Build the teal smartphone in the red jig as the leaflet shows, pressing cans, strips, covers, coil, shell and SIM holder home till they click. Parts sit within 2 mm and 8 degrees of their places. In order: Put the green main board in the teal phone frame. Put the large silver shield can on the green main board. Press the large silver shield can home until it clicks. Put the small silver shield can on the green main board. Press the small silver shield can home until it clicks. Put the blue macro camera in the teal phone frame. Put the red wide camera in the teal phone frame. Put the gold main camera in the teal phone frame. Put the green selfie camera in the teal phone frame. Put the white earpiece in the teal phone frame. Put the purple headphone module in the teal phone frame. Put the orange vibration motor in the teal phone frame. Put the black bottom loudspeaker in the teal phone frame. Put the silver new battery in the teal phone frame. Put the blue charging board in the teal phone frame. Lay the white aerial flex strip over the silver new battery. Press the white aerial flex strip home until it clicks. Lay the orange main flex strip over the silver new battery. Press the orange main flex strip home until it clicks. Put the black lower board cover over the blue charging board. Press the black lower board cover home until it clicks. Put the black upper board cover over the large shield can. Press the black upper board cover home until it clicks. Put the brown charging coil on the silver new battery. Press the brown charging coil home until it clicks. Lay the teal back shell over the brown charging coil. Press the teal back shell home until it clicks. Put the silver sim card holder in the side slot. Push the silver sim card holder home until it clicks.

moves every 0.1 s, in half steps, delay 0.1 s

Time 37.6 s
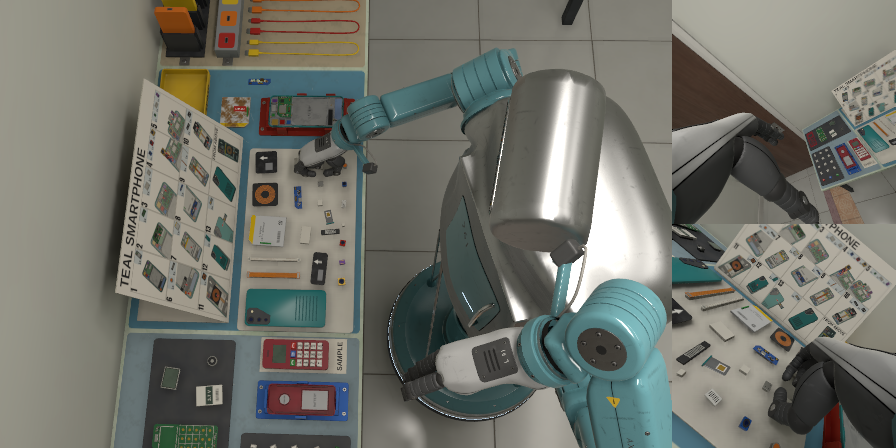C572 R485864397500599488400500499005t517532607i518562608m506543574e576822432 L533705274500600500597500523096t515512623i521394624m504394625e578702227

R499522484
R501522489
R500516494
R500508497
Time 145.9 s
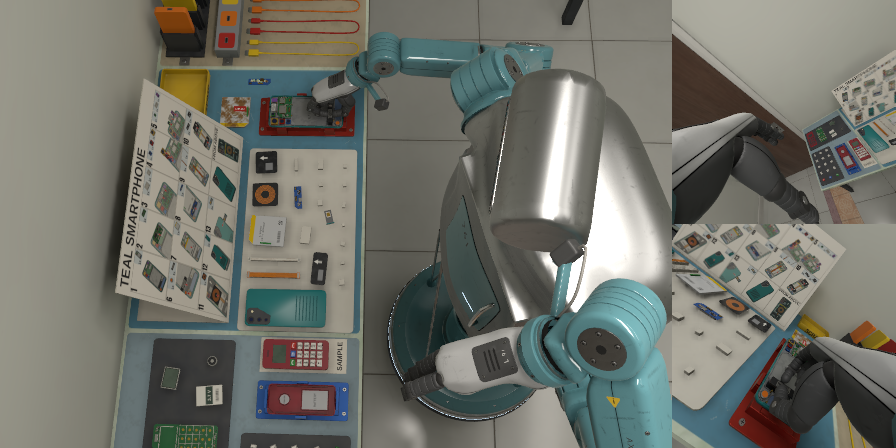C572 R490862432494599486400495505000t518535606i518557608m506544565e588816433 L533705274500600500597500523096t515512623i521394624m504394625e578702227

R502514496501506499500
R501512499501506499500
hold
R500502500
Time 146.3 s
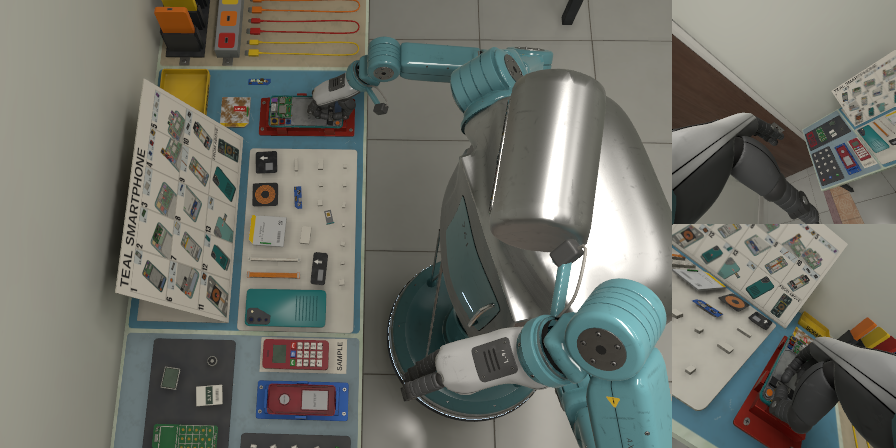C572 R490864432495599487400496508000t518535606i518557608m506544565e588817431 L533705274500600500597500523096t515512623i521394624m504394625e578702227

hold
hold
Rt500502499i500498499
Rt501500500i500499500
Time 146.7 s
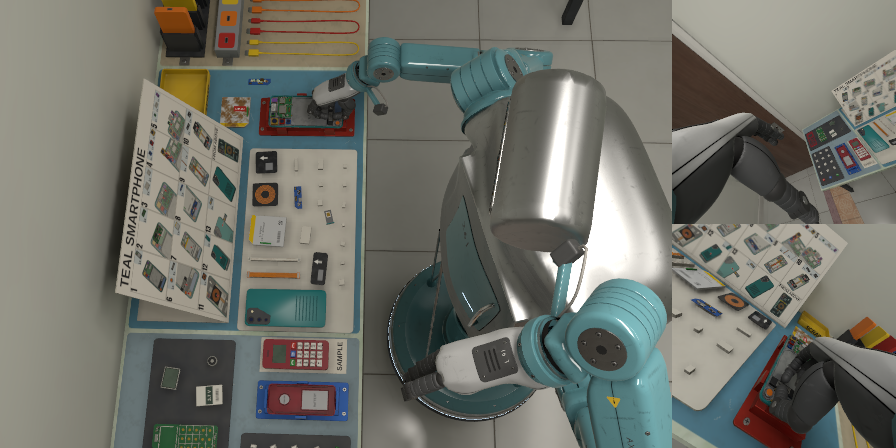C572 R490864432495599487400496508000t518536606i518557608m506544565e588817431 L533705274500600500597500523096t515512623i521394624m504394625e578702227

R500498500t500499500i500501500
R500494500t500498500i500502500
R500488500
R500482500t500499500i500502500m500499504
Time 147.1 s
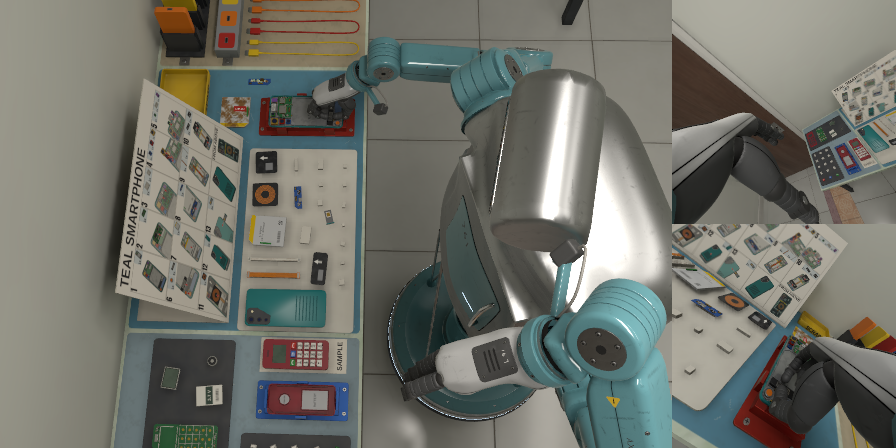C572 R490863432495599487400496508002t518534606i518559608m506544565e588817431 L533705274500600500597500523096t515512623i521394624m504394625e578702227

R500480500m500500506
R500486500m500500506
R500492500m500500505
Ri500500499m500500502
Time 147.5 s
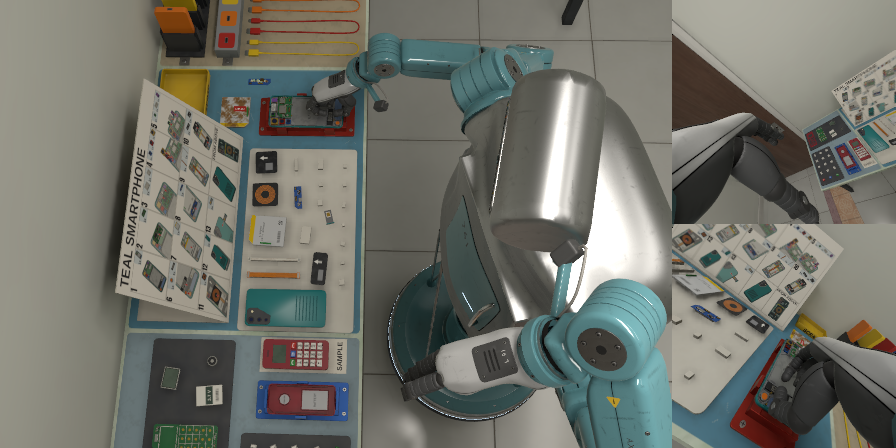C572 R490859432495599487400496508003t518534606i518560608m506544572e588816432 L533705274500600500597500523096t515512623i521394624m504394625e578702227

Rm500500502
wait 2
R496492493t500494501i499506500
R491482484501500499500t499489500i498511500
R480478467t499485500i498515500
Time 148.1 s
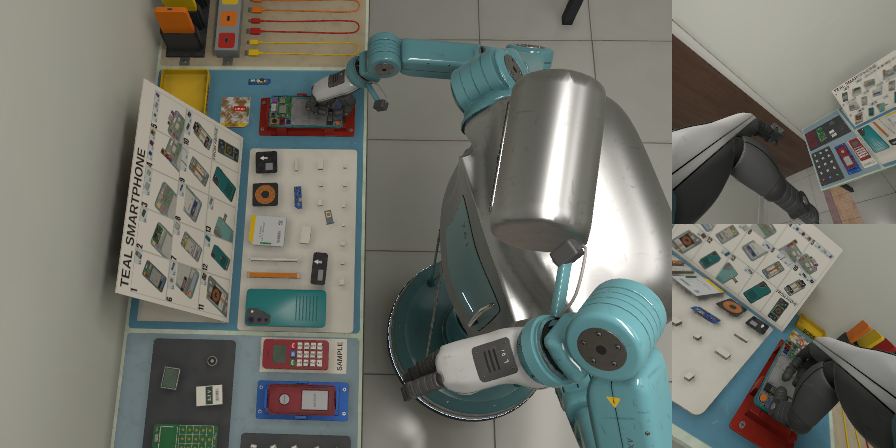C572 R490858431495599487400496508008t518530607i518564608m506544574e587817432 L533705274500600500597500523096t515512623i521394624m504394625e578702227

R471482448501500499500t497486505i498517506
R462486429501500499500t498485511i499513511
R456488416503500497500e439544466
R453490410i500504505e433544459
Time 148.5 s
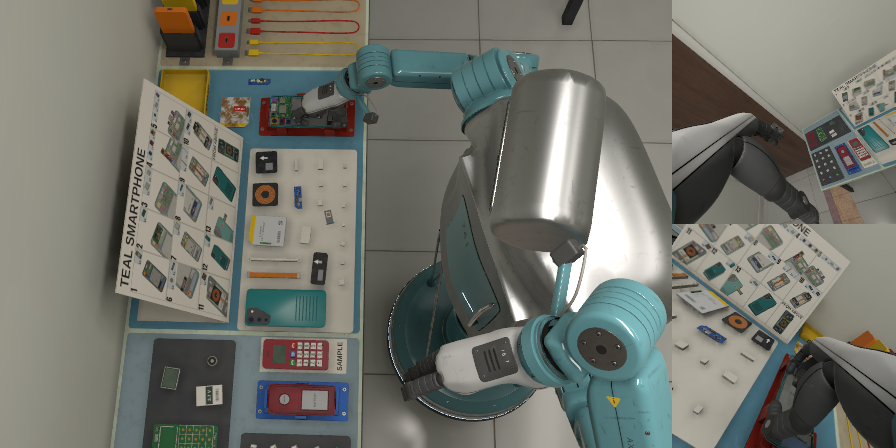C572 R483854418496599489400497508037t515512615i515584617m506544574e577823428 L533705274500600500597500523096t515512623i521394624m504394625e578702227

R452494409503502500500t500498502
R452498409503502500500t500498502
R453502410503500497500t500499501
R452506411
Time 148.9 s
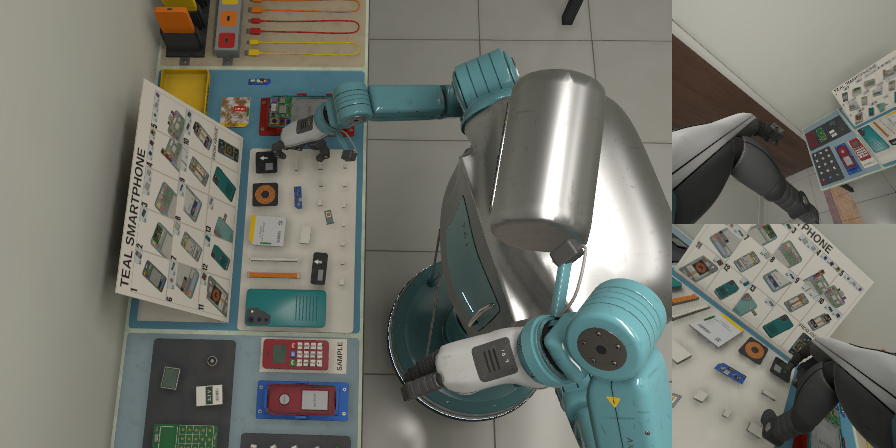C572 R472853399497600491400498509043t515507619i515586619m506544574e562831418 L533705274500600500597500523096t515512623i521394624m504394625e578702227

R452508411503500500500
R455510414503500500500
R458510422501500499500e444506459
R466514433501500499500e449498479
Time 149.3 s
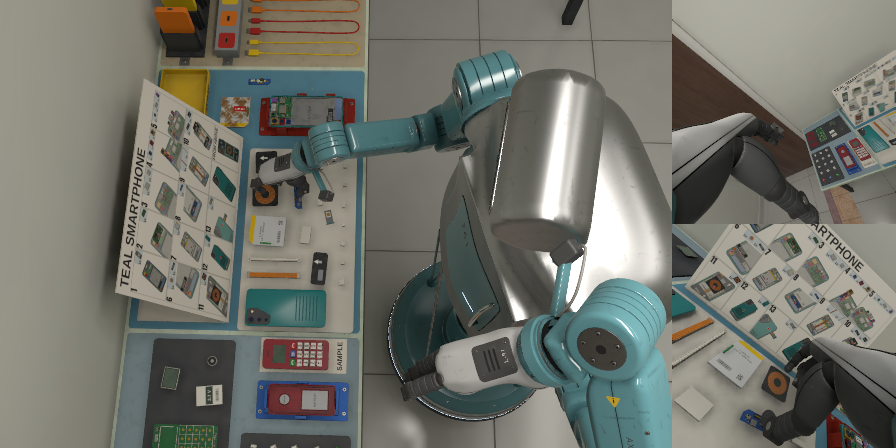C572 R462855380498600493400499509043t515507619i515586619m506544574e549834407 L533705274500600500597500523096t515512623i521394624m504394625e578702227

R471516445e461498481
R478518458e471496489
R483518469500500500500e476494503
R491516484e484496506
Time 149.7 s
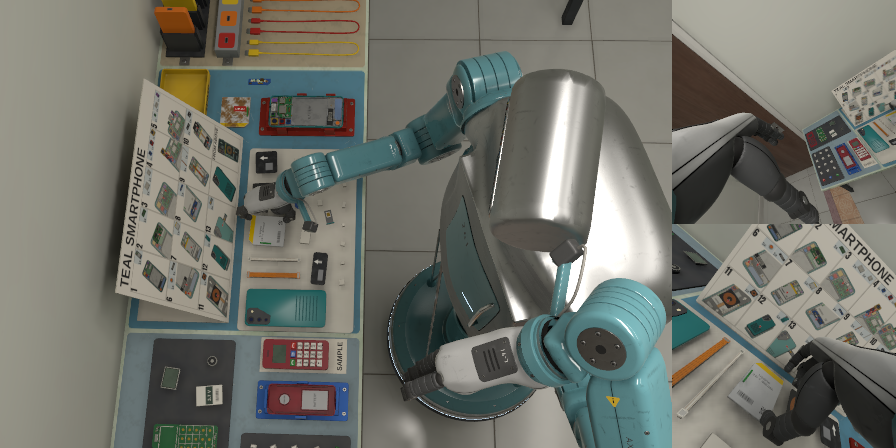C572 R456859369499600494400500509043t515507619i515586619m506544574e541833405 L533705274500600500597500523096t515512623i521394624m504394625e578702227

R497512494
R500506500500500500500
hold
R500500500
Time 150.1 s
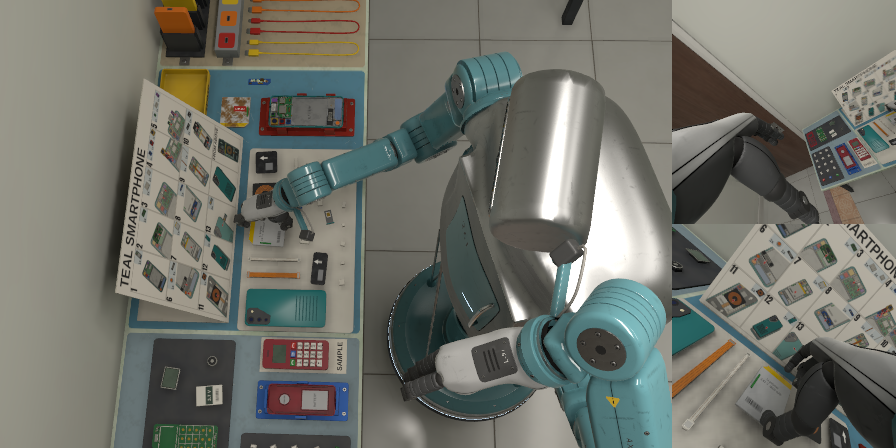C572 R456861368499600495400500509043t515507619i515586619m506544574e541833405 L533705274500600500597500523096t515512623i521394624m504394625e578702227

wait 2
R500508497
R502516496
R502522496500502500500
R502522496
